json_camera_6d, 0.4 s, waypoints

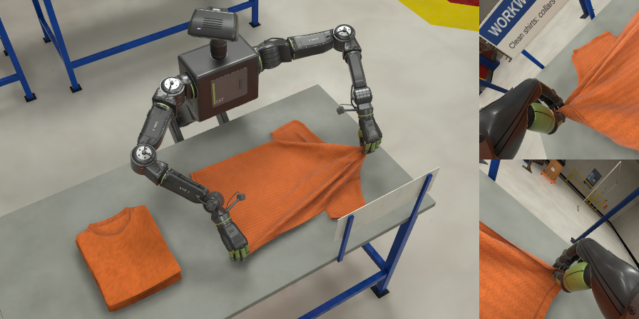R 7 340 1917, 13 76 64, 56 47 -68, 0, tips 16 44 122, 20 57 126, 4 56 125, -12 51 122, -28 53 109. L 500 -42 2153, 1 64 76, -34 -72 61, 0, tips 17 -43 122, 21 -58 125, 4 -56 125, -13 -52 122, -28 -54 109. Base. Camera 1721, -1 -64 -77
{"right": {"position": [0.007, 0.340, 1.917], "rotation": [0.815, -0.450, 0.365, 0.563, 0.469, -0.680], "gripper": 0.000, "thumb": [0.016, 0.044, 0.122], "index": [0.020, 0.057, 0.126], "middle": [0.004, 0.056, 0.125], "ring": [-0.012, 0.051, 0.122], "little": [-0.028, 0.053, 0.109]}, "left": {"position": [0.500, -0.042, 2.153], "rotation": [-0.939, 0.268, -0.214, -0.343, -0.716, 0.608], "gripper": 0.000, "thumb": [0.017, -0.043, 0.122], "index": [0.021, -0.058, 0.125], "middle": [0.004, -0.056, 0.125], "ring": [-0.013, -0.052, 0.122], "little": [-0.028, -0.054, 0.109]}, "base": [0.000, 0.000, 0.000]}

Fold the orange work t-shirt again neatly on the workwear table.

{"right": {"position": [0.008, 0.342, 1.918], "rotation": [0.815, -0.450, 0.365, 0.563, 0.469, -0.681], "gripper": 0.000, "thumb": [0.018, 0.059, 0.115], "index": [0.020, 0.044, 0.121], "middle": [0.004, 0.051, 0.123], "ring": [-0.012, 0.052, 0.122], "little": [-0.028, 0.054, 0.109]}, "left": {"position": [0.507, -0.034, 2.170], "rotation": [-0.939, 0.271, -0.213, -0.344, -0.715, 0.609], "gripper": 0.000, "thumb": [0.017, -0.055, 0.117], "index": [0.020, -0.047, 0.121], "middle": [0.005, -0.052, 0.123], "ring": [-0.013, -0.052, 0.122], "little": [-0.028, -0.054, 0.109]}, "base": [0.000, 0.000, 0.000]}
